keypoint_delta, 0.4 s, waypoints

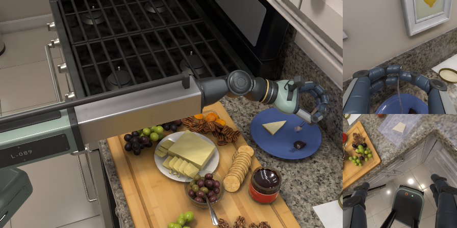R -148 688 171, 39 90 18, -14 26 -96, 126, tips 0 -75 146, 12 74 147, -12 74 147. L 396 713 739, 96 27 -4, -12 31 -94, 0, tips 0 6 128, 12 -6 130, -12 -9 129. Camera 1788, 0 71 71, 100 -1 0

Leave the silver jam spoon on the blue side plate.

R500500500 L497510470480539477491526467t500491495i500510493m500507496
